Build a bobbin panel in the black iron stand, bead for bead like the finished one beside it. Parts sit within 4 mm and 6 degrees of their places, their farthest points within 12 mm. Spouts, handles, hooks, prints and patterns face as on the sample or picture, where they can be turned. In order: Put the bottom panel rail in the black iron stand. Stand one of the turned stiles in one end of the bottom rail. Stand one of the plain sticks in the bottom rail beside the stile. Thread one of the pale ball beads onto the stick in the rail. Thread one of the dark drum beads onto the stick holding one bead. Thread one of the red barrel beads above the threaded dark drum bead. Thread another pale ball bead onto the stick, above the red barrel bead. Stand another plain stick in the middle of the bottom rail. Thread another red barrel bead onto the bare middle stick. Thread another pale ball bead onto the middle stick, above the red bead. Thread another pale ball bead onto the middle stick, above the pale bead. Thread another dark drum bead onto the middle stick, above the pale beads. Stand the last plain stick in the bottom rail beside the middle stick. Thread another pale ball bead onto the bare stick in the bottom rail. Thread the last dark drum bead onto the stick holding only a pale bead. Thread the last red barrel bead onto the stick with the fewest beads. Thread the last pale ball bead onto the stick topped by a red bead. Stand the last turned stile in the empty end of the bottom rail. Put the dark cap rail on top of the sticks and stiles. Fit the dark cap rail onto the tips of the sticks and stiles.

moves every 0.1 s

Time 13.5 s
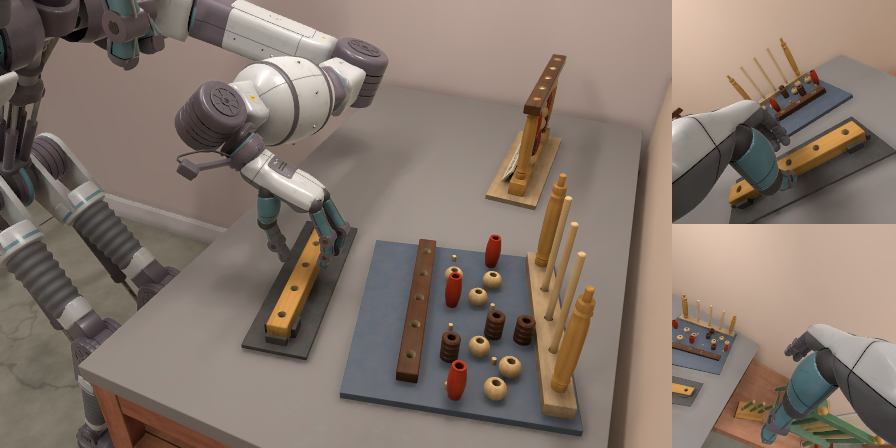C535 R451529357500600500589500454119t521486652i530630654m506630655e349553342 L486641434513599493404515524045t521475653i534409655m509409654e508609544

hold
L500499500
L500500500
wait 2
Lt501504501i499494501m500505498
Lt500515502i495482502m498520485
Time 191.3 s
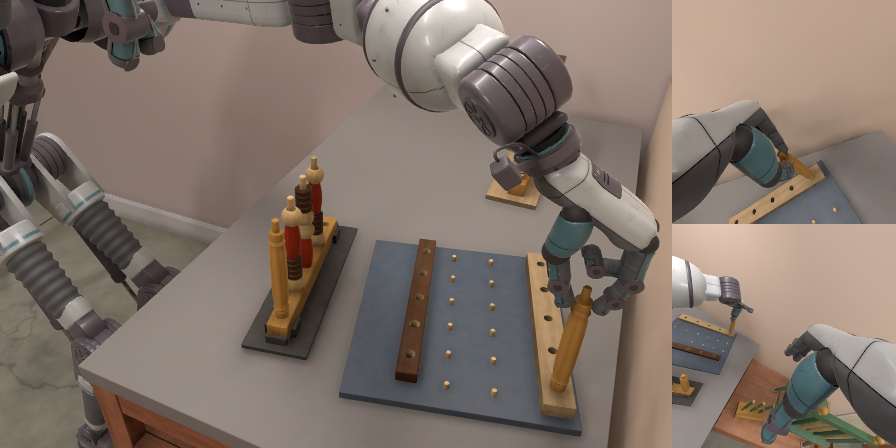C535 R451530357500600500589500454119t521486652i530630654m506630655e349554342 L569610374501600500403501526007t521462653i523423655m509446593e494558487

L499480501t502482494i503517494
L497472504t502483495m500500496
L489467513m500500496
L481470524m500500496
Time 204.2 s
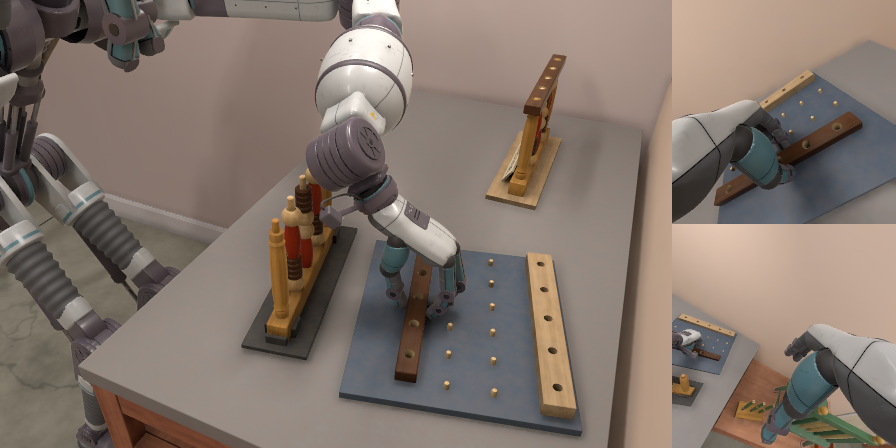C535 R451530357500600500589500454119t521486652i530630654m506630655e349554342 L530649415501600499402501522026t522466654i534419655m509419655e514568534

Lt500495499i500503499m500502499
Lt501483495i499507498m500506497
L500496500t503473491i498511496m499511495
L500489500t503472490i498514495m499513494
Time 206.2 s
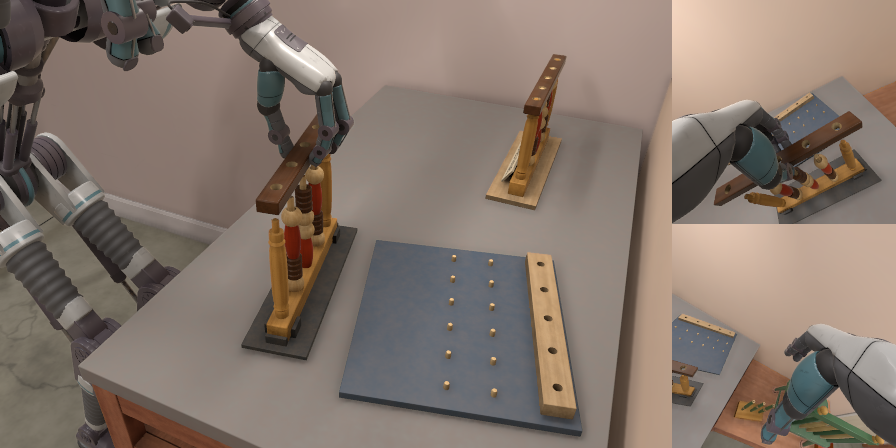C535 R451529357500600500589500454119t521486652i530630654m506630655e348553342 L488593431501600499403501526023t522464653i534420655m509420654e510534543

L494513502
L498511500
L500506500
hold
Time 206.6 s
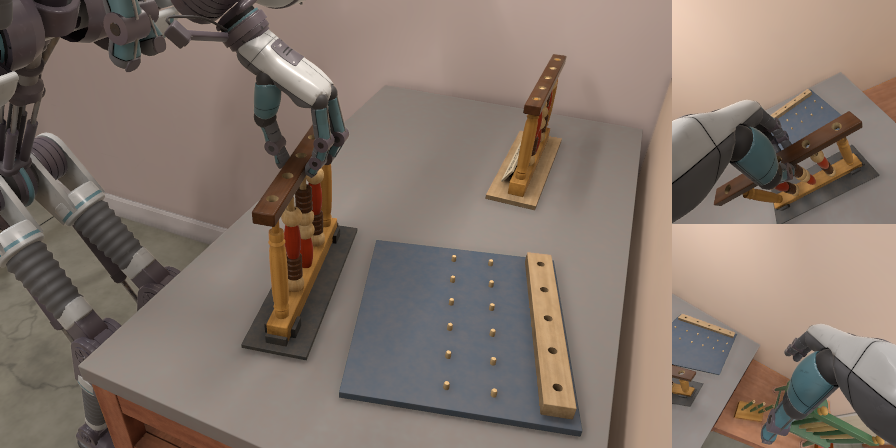C535 R451530357500600500589500454119t521486652i530630654m506630655e348553342 L486597431500600500403500526023t522464653i534420655m509420654e511536542

hold
hold
hold
L501502500500500499500
L502505500
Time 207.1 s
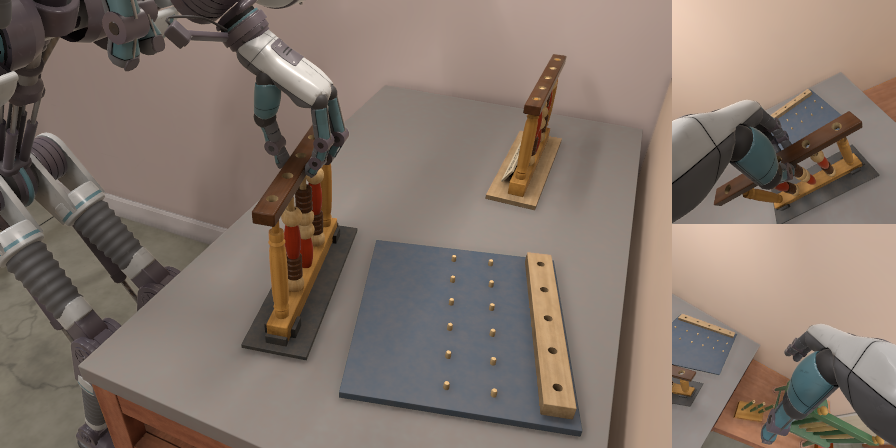C535 R451530357500600500589500454119t521486652i530630654m506630655e348553342 L486598431501600500403501526023t522464653i534420655m509420654e511537542

L501508499500500499500
L501509500
L500509500
L500509500
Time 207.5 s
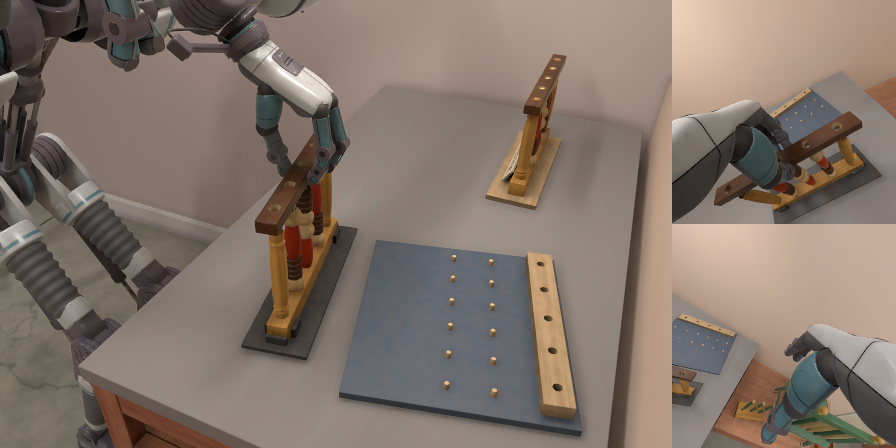C535 R451530357500600500589500454119t521486652i530630654m506630655e348553342 L487601431501600500403502526023t522464653i534420655m509420654e511539541

L500509500
L499509500
L499508500e500502498
L499507500e499500497
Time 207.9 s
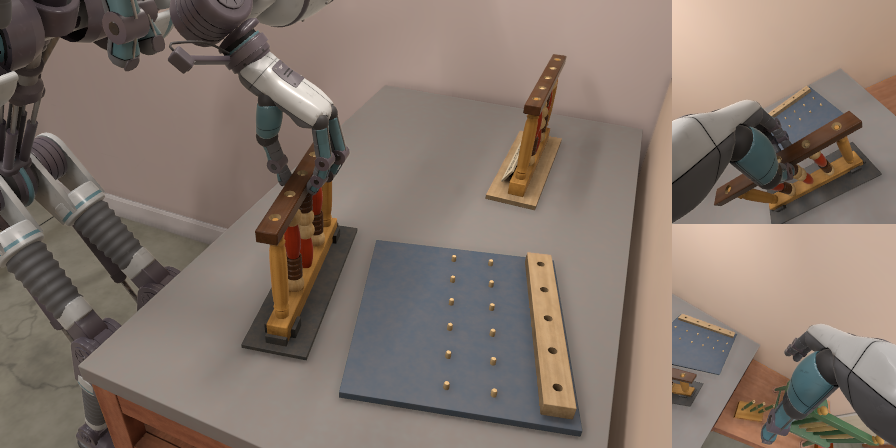C535 R451530357500600500589500454119t521486652i530630654m506630655e348553342 L486605431501600500403502526023t522464653i534420655m509420654e512541541

hold
L500502500
L500502500500500500500
hold
hold
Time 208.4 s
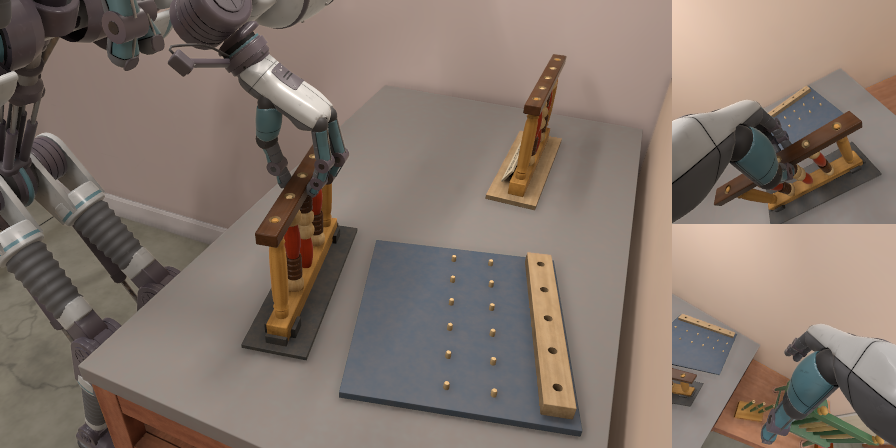C535 R451529357500600500589500454119t521486652i530630654m506630655e348553342 L486605431502600499403502525025t522465653i534420655m509419655e512540541

Lt501485496i499508498m500507498
L500501500t501500500i500501500m500501500
Lt500501500i500499500m500499500
L500500500
L500496500t500500499i500499500m500499500
L500491500t500494499i499503499m500503499
L499484498t501482496i499509498m500508497
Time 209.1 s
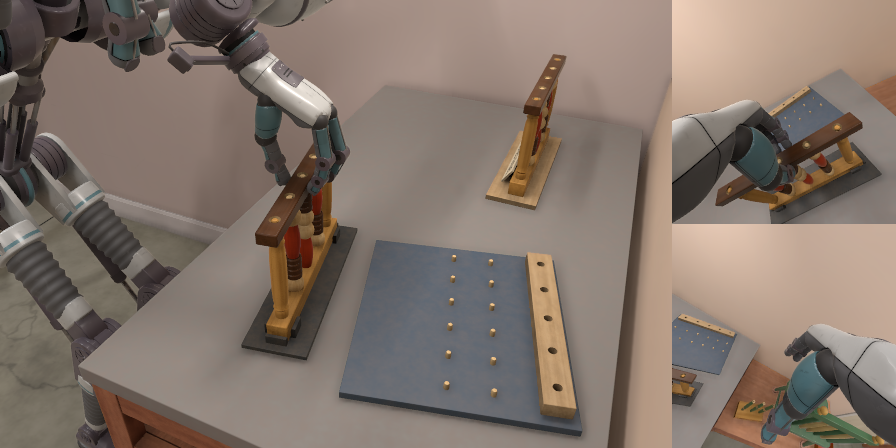C535 R451530357500600500589500454119t521486652i530630654m506630655e348553342 L486604431502600500403502526027t522466653i534418655m509418655e512540541

L498479495t502472492i498515496m499514495
L494483486t503469489i498516495m499515494e495489486
L489491475i498517494m499515494e494491475
L484496465e491496461
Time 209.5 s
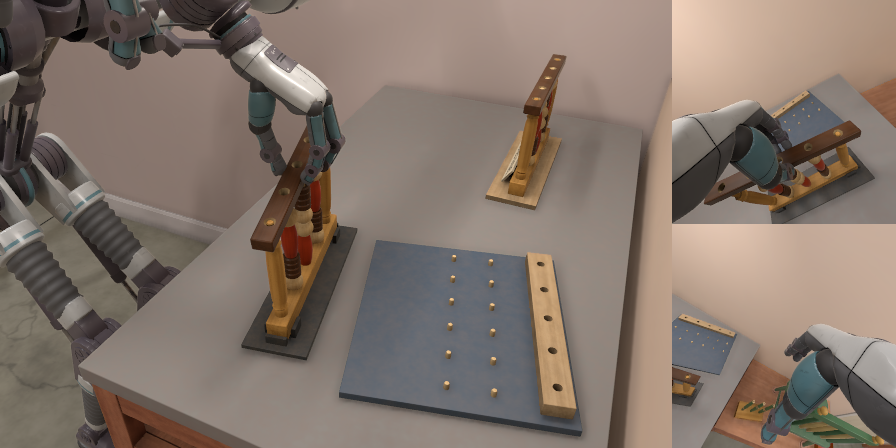C535 R451529358500600500589500454119t521486652i530630654m506630655e349553342 L484598426502600500403501525023t521463653i534420655m509420654e510536535

L482496459i498516495e490498458
L481499459499500501500e489500459
L482505463499501502500e490502465
L487514472
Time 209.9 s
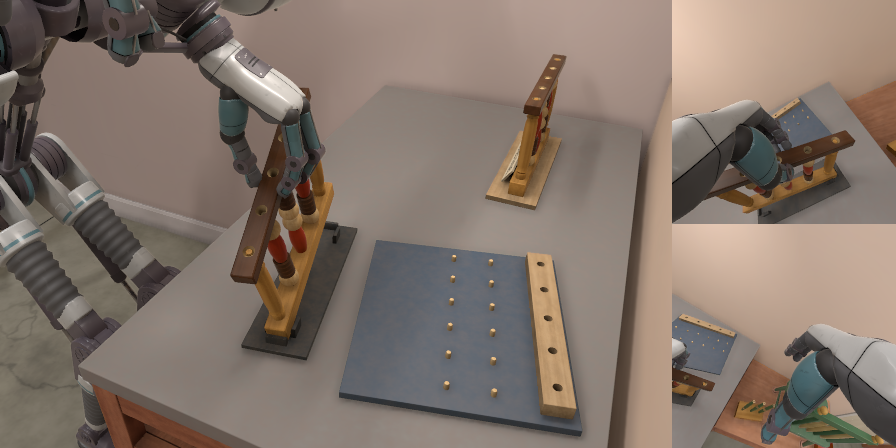C535 R451529358500600500589500454119t521486652i530630654m506630655e349553342 L477594411502600500403501525023t520464653i533421654m509421652e505534519

L493521482
L497527491
L500532496
L501533498
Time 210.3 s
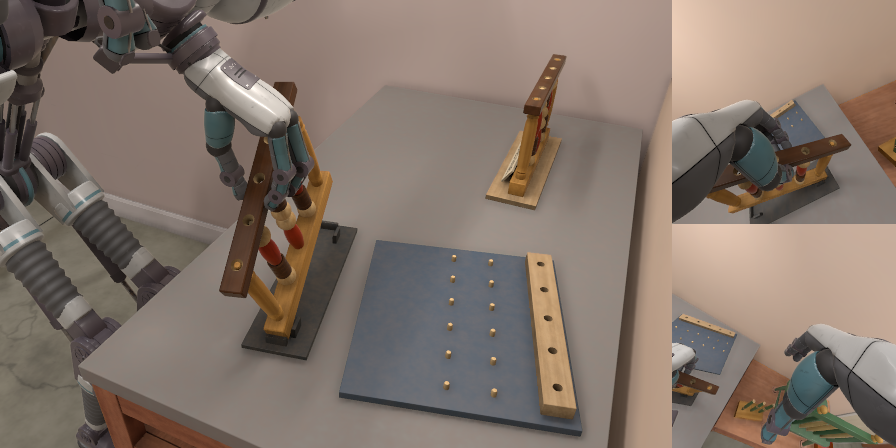C535 R450529358500600500589500454119t521486652i530630654m506630655e348554342 L475595407502600499403502525023t520465653i533422654m509422651e504535515

L501530498
L501524498
hold
L500498499t502488496i498513496m500502500
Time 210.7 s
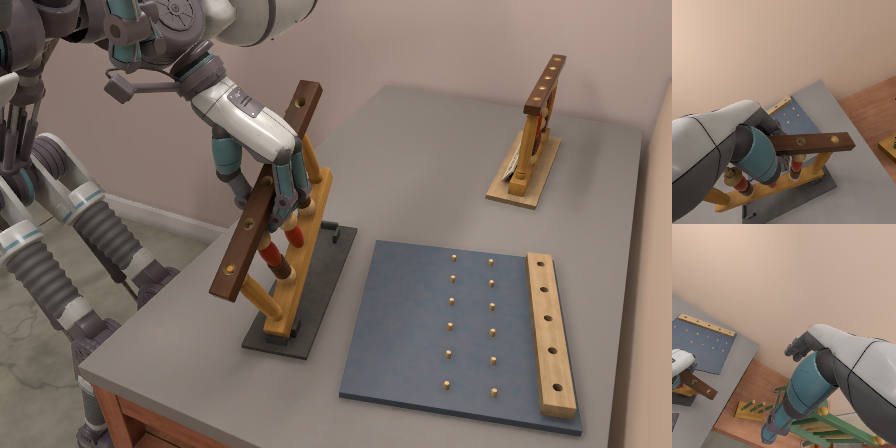C535 R451530357500600501589501454119t521486652i530630654m506630655e349554342 L476604406501600499403501525000t522444647i533426653m508433649e505539514

L498490501t500493498
L499484503t500493498m500502500
L501481506t501493499i499510498m500501501e499488507
L505485516t501496500i500507499m500500502e503490517
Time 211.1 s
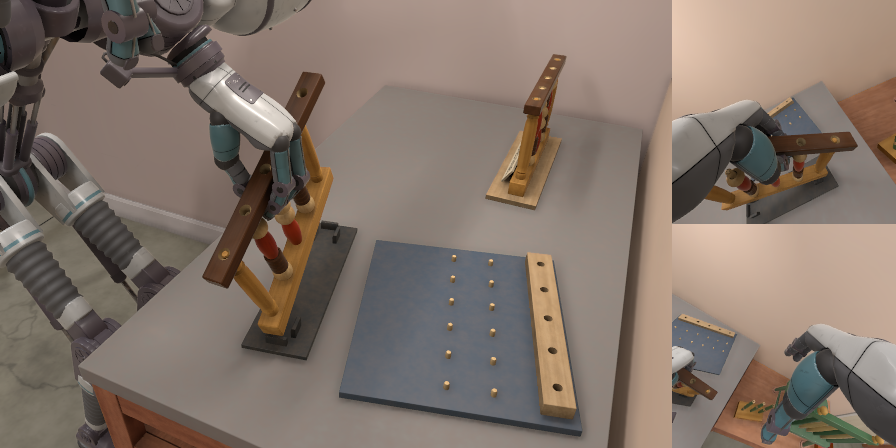C535 R451529357500600500589500454119t521486652i530630654m506630655e348553342 L475599407500600499403501526000t521447649i532428653m508434650e505537516

L508491527t500497500i500505499m500499502e507494527
L511497539t500499500i500503499m500497501e510499536
L512498545t500501501i500499501m500499500e511498544
L513500548t499504502i501497502m500499501e510501546
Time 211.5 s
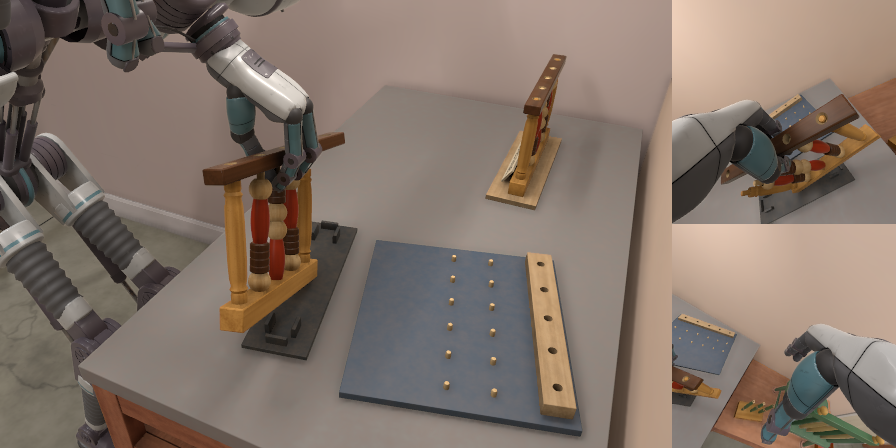C535 R451530357500600501589500454119t521486652i530630654m506630655e348553342 L479597419501600499403501526000t521449651i533431653m508430652e509535530

L513499547t501507502i501497502m501497502e508501547
L512498546m501497502e506501548
L512498546e504502549
L512499547e503505551
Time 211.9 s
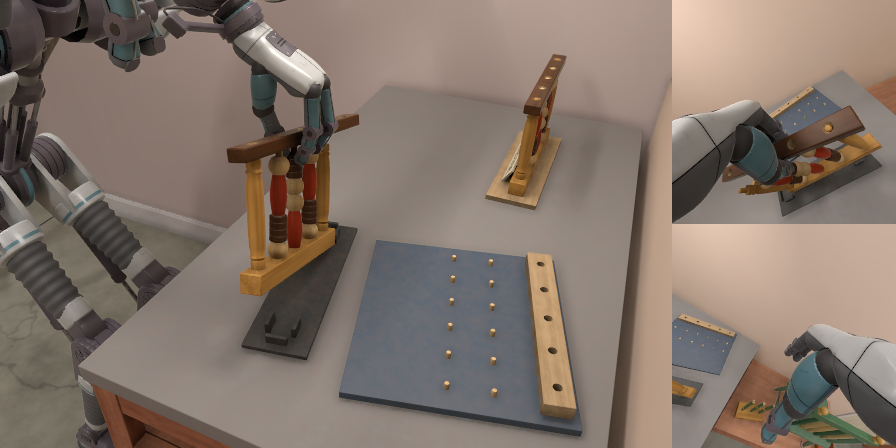C535 R451530357500600501589500454119t521486652i530630654m506630655e349554342 L484597440501600499403501526011t521458653i534427655m510426655e512536551

L512499547e500505550
L512501544t500498500i500501499e498504548
L511503539e497506544
L509508528m499502499e497506531
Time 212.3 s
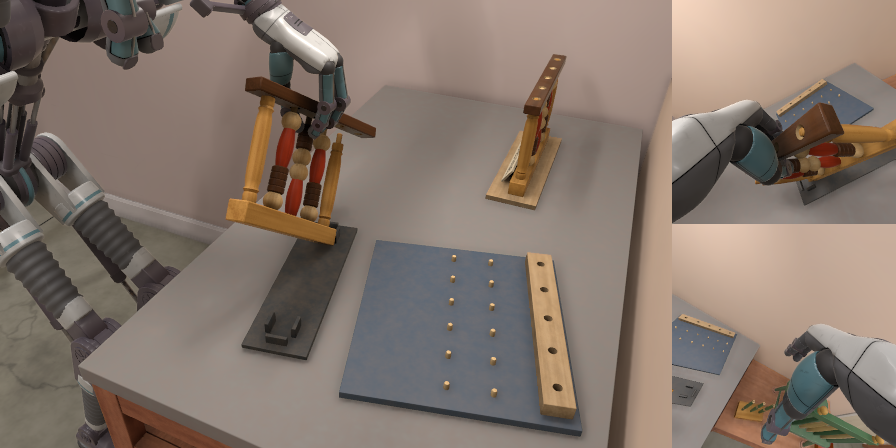C535 R451529357500600500589500454119t521486652i530630654m506630655e348553342 L489596459501600498403501526011t522458653i534428654m510425655e511538571

L506513517
L503516507502499500500
L501519502
L501522499
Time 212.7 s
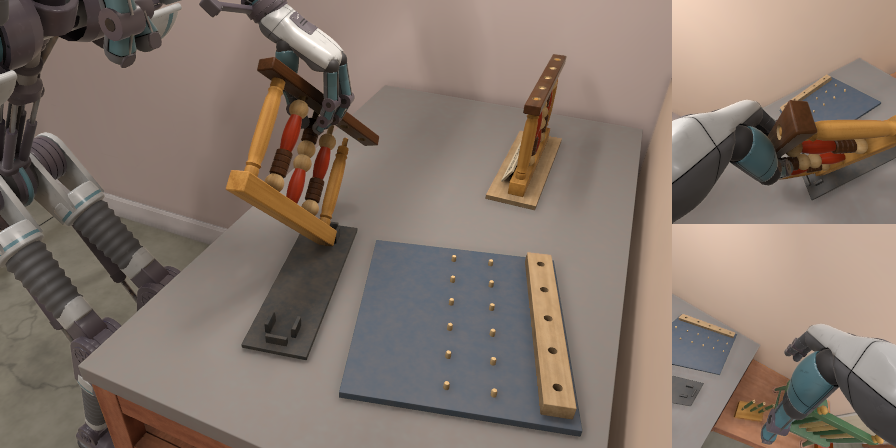C535 R450529358500600500589500454119t521486652i530630654m506630655e348553342 L490598464500600499403501526011t521458653i534428654m509424655e511540577

L503523498
L504520499
hold
hold
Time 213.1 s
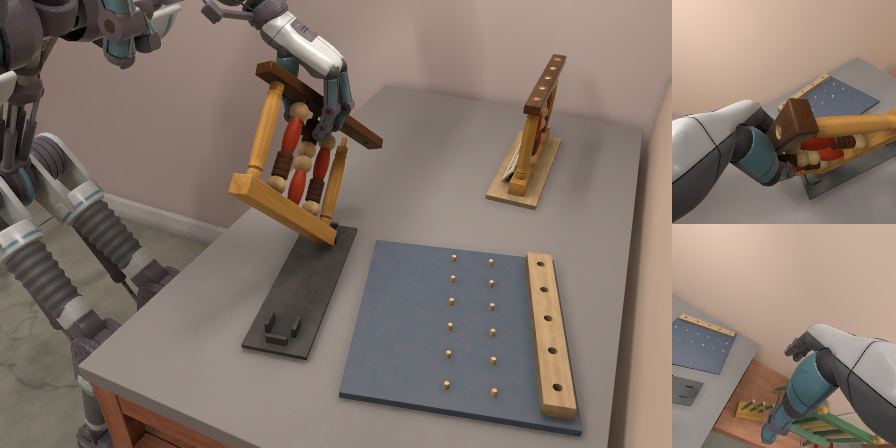C535 R450529357500600500589500454119t521486652i530630654m506630655e348553342 L490600463500600498404500526017t522463654i534428654m509423656e511542577

hold
L502512499
L503509499
L503506498
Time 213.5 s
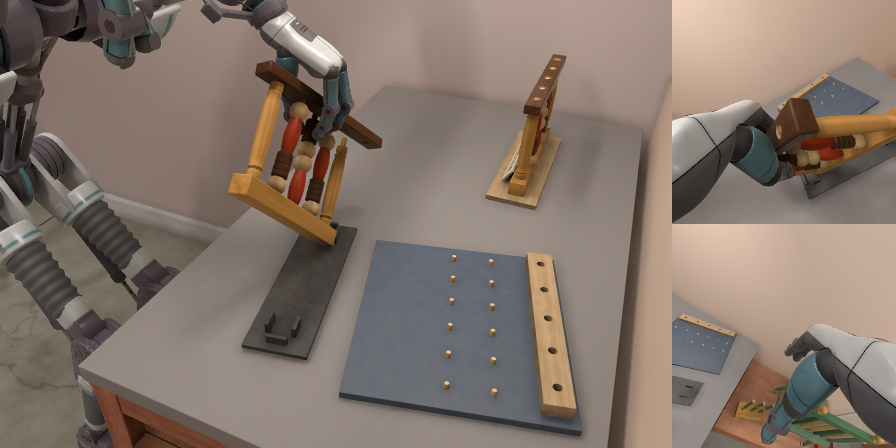C535 R450529357500600500589500454119t521486652i530630654m506630655e348553342 L490600463499600498404500526017t522463654i534428654m509423656e511542577

L502503498
L500501496
L498501494
L497500492
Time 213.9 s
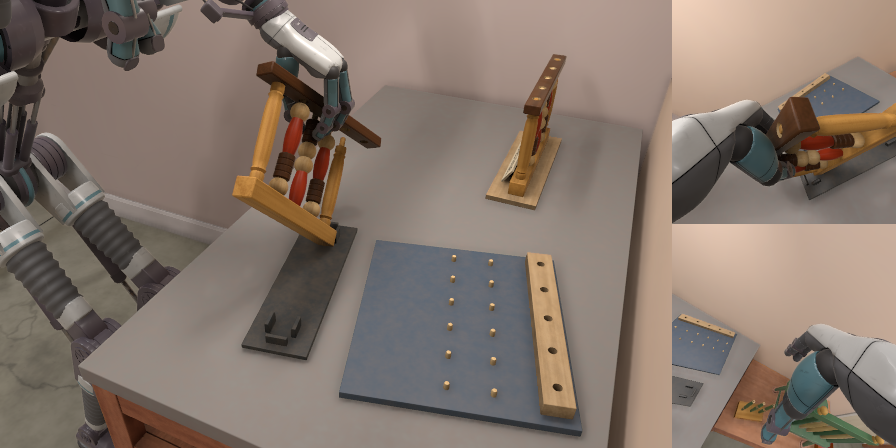C535 R451529357500600500589500454119t521486652i530630654m506630655e349553342 L490599462499600499403500526017t522463655i534427654m509422656e511541575

L496500492e501494486
L497500491e501495487
L497499491e501496488
L498500491500500500500e501498490
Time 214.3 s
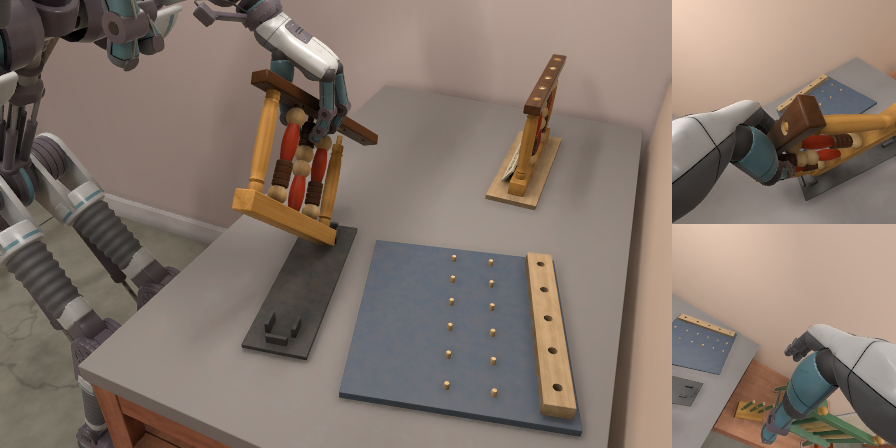C535 R451529357500600500589500454119t521486652i530630654m506630655e349553342 L488599459500600500403500525017t522462655i534427654m509422656e511540570

L498500491
L498501491
L498501491
L499501492
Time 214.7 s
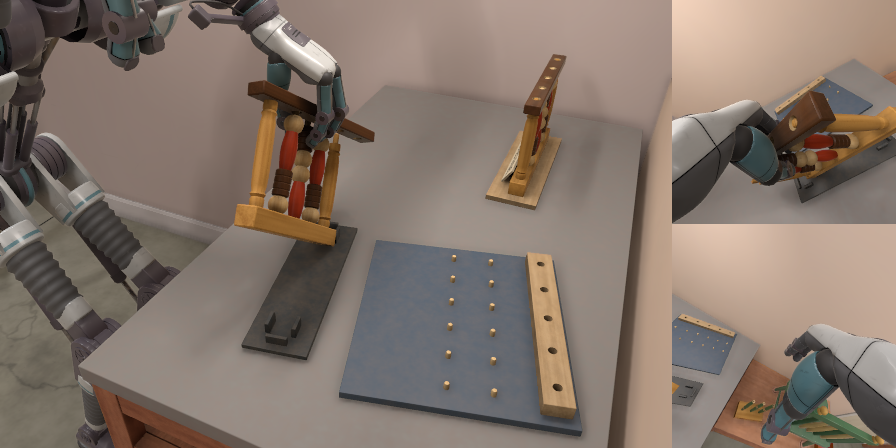C535 R451529357500600500589500454119t521486652i530630654m506630655e349553342 L487599455500600500403500526017t522462655i534427654m509423656e512539566

L499501492
L499502493
L499502494
L500501496
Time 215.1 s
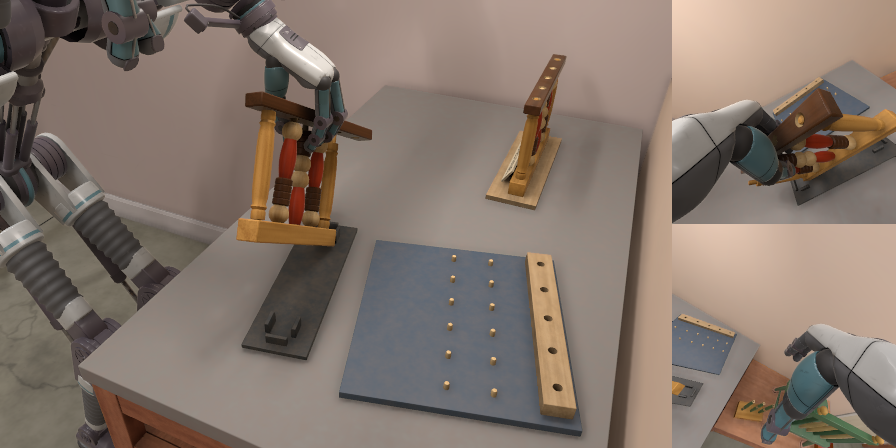C535 R451529357500600500589500454119t521486652i530630654m506630655e349553342 L487599452500600500403500526016t523462655i534428654m509423656e512539562

hold
hold
hold
hold
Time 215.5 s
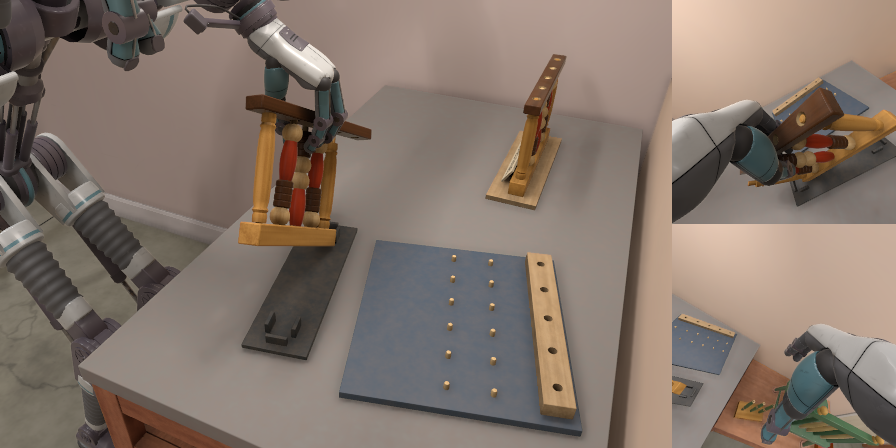C535 R451529357500600500589500454119t521486652i530630654m506630655e349553342 L487599452500600500403500526016t523462655i534428654m509423656e512539562

hold
L500501497
L499502494
L499503491
L500503489
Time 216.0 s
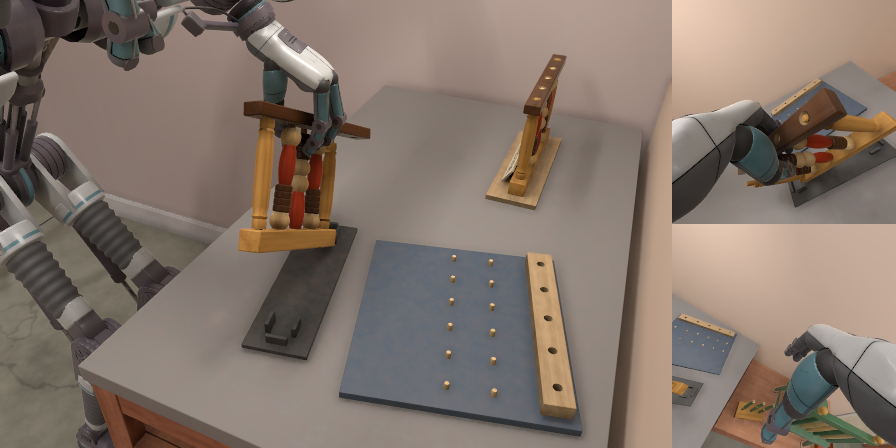C535 R451529357500600500589500454119t521486652i530630654m506630655e349553342 L486600450500600500403500526016t523462655i534428654m509423656e512539559

L500503489e500499489
L499503489e500498489
L499503490e500500489
L499503490e500501489
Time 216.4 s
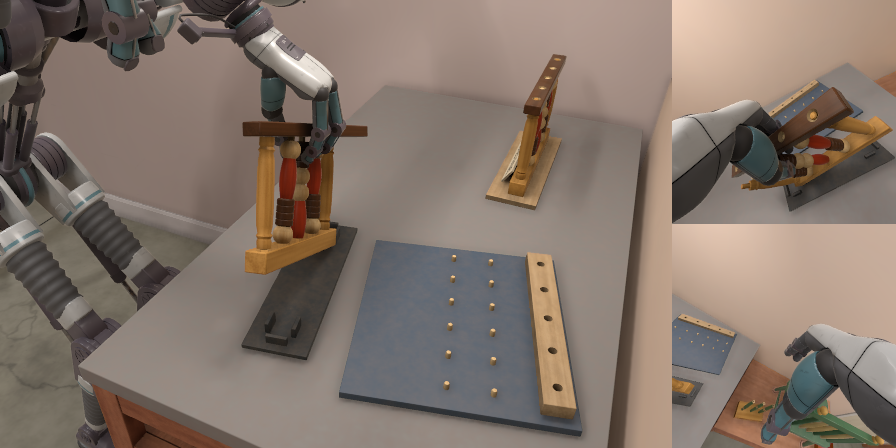C535 R451529357500600500589500454119t521486652i530630654m506630655e348553342 L486601445500600500403500526016t523462655i534427654m509423655e512539554

L499504490e500502489
L500504490e500502490
L500504490e500502490
L499504490e500502490
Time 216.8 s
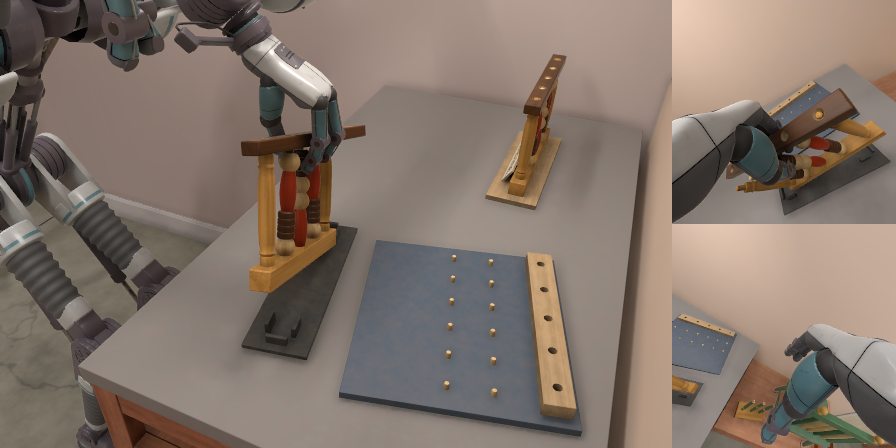C535 R451529357500600500589500454119t521486652i530630654m506630655e348553342 L486602440500600501403500526016t523462655i534427654m509424655e512539550

L499504490e500501491
L500505490
L500504490
L500505490
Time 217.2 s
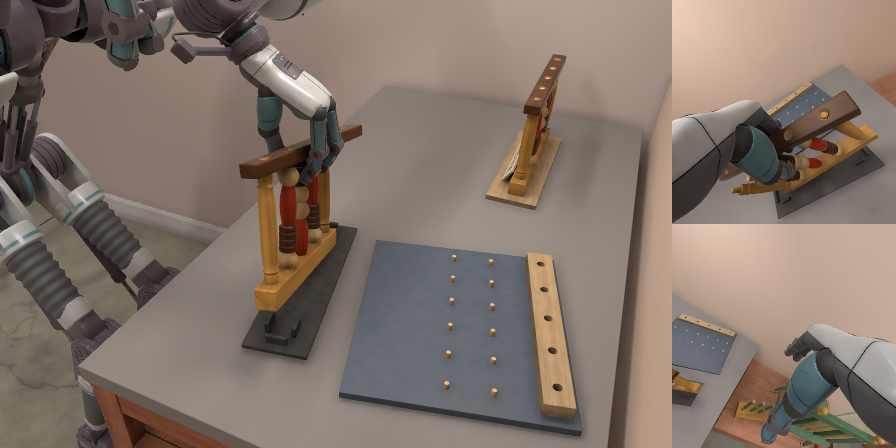C535 R451529357500600500589500454119t521486652i530630654m506630655e349554342 L485604436500600501403500526017t523463655i534426654m509424655e512540545

L500505490
L500505491
L500504492
L500503493
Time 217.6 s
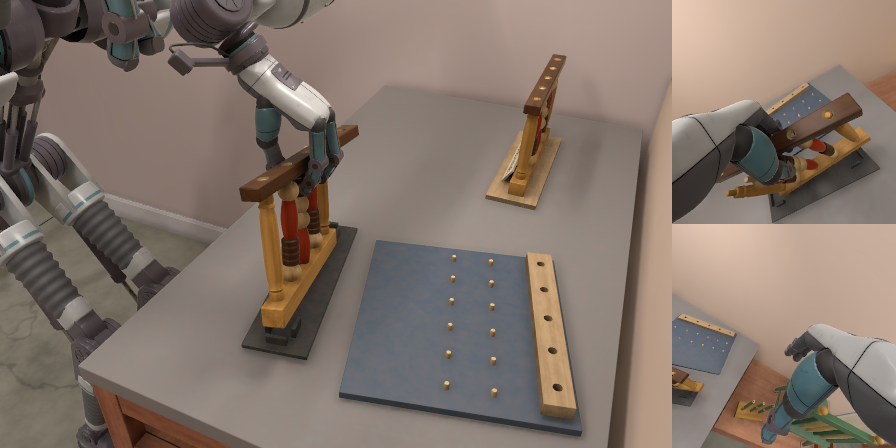C535 R451530357500600500589500454119t521486652i530630654m506630655e349554342 L485606432500600501403500526017t523463655i535426655m509424655e512541541

L500502496
hold
hold
hold
hold
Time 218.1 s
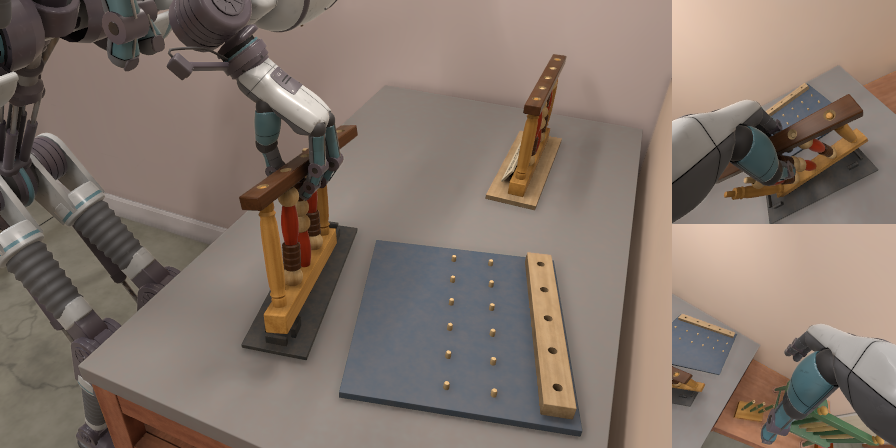C535 R451529357500600500589500454119t521486652i530630654m506630655e349554342 L485606431500600501403500526017t523463655i535425655m509425655e512542540

hold
L501500500500501500500
L502501499501501501500
L502501498501501502500
L502501497501501502500
